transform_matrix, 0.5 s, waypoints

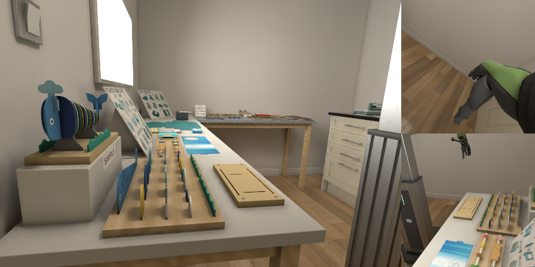R 361 -341 204, 0 0 -100, 100 0 0, 96, tips 15 -12 123, 21 106 124, 4 106 125, -13 107 122. Base. Camera 352 -755 250, -96 21 -18, 20 98 3
matrix: -0.001 1.000 0.002 0.361 1.000 0.001 0.000 -0.341 0.000 0.002 -1.000 0.204; gripper: 0.096; thumb: 0.015 -0.012 0.123; index: 0.021 0.106 0.124; middle: 0.004 0.106 0.125; ring: -0.013 0.107 0.122
base: 0.000 0.000 0.000

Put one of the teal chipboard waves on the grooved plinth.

matrix: 0.000 1.000 -0.006 0.367 1.000 0.000 0.001 -0.342 0.001 -0.006 -1.000 0.200
base: -0.041 -0.002 0.055
